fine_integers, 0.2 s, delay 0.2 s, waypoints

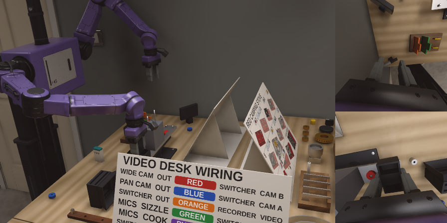R 594 -188 107, 1 -1 -100, 1 -100 1, 47. L 430 340 252, 0 0 -100, -29 -96 0, 39. Base. Camera 1196 -1230 755, -38 85 -37, 92 38 -8
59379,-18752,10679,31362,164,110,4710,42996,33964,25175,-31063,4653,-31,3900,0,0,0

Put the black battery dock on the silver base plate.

59416,-18700,10534,31364,139,88,3717,43011,33971,25223,-31062,4648,-31,3900,3,0,7
